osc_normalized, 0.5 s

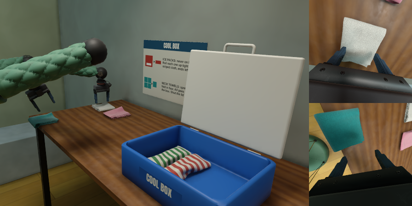R 525 2 123, 40 -7 -92, 91 -14 40, 84. L 969 51 58, 0 0 -100, -98 18 0, 84. Camera -76 -1317 525, 74 61 -27, 64 -77 3

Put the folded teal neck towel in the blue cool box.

[-0.190, 0.316, -0.118, -0.037, -0.259, 0.000, -0.53, 0.000, 0.005, 0.000, 0.000, 0.000, 0.000, -0.53]
